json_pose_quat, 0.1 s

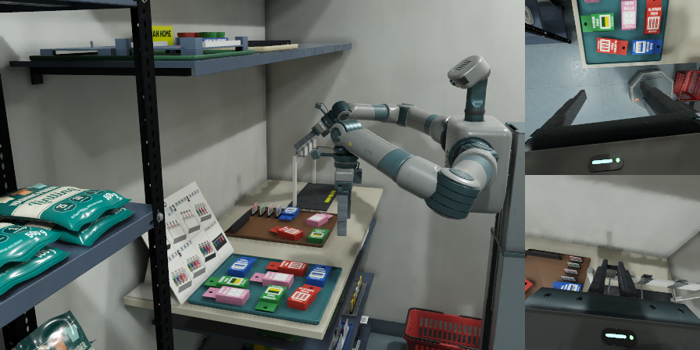R 737 -458 290, 76 -6 -64, -8 -100 0, 24. L 443 459 268, 0 0 -100, 0 -100 0, 128. Base. Camera 333 1854 788, 23 -94 -26, -97 -24 -2
{"right": {"position": [0.737, -0.458, 0.290], "rotation": [0.018, 0.906, -0.037, 0.422], "gripper": 0.024}, "left": {"position": [0.443, 0.459, 0.268], "rotation": [0.000, 1.000, 0.001, -0.001], "gripper": 0.128}, "base": [0.000, 0.000, 0.000]}

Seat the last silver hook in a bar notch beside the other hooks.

{"right": {"position": [0.737, -0.459, 0.282], "gripper": 0.020}}
